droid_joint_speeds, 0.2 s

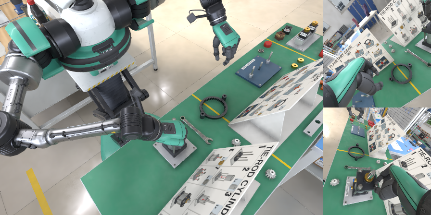R joints 89 40 -81 96 95 -59 -4, 514 -26 150, -13 7 -99, 51 86 -1, 0, tips 10 39 123, 17 58 125, 7 44 66, -10 41 58, -21 40 53. L joints 90 98 -72 134 77 -65 35, 420 318 213, 1 0 -100, -100 9 -1, 11, tips 15 -28 124, 15 -65 125, 6 -43 74, -10 -40 66, -22 -39 59. Torso joints 235. Base. Camera 756 -223 733, -50 34 -80, 65 76 -8

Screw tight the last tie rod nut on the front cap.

[0.06, 0.14, -0.12, 0.36, -0.62, 0.18, 1.18, 1.00, 0.000, 0.000, 0.000, 0.000, 0.000, 0.000, 0.000, 0.000, -0.007, -0.005, 0.004, -0.007, -0.001, 0.002, -0.006, 0.00, -0.01, 0.00, 0.00, 0.00, -0.01, 0.01, 0.89, 0.000, 0.000, 0.000, 0.000, 0.000, 0.000, 0.000, 0.000, 0.000, 0.000, 0.000, 0.000, 0.000, 0.000, 0.000, 0.000, 0.000, 0.000, 0.00]
